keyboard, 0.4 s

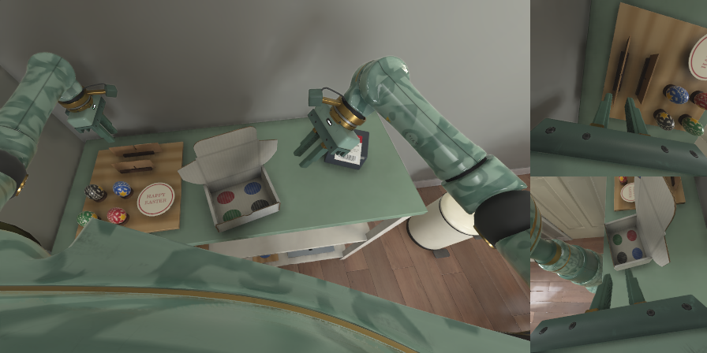R 87 442 306, -54 82 -19, -32 1 95, 24. L -468 545 461, 6 100 0, 14 -1 -99, 24. Base. Head 15 60. Camera 665, 0 87 50, 100 0 0

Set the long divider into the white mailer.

R> r1 L> d3 f28 l1 x8
